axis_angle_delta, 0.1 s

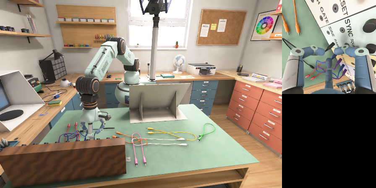R 614 -232 917, 5 -3 -100, 56 -82 6, 26, tips 0 -20 132, 20 12 134, -18 10 133. Base. Camera 1141 -69 1339, -92 12 -38, 13 99 1

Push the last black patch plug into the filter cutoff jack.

position: -0.3 0.1 2.2; rotation: -0.30 0.07 0.95 19.2; gripper: 2.5; thumb: 0.0 -0.1 0.1; index: -0.2 -0.1 0.0; middle: -0.1 0.1 -0.1
base: 0.0 0.0 0.0
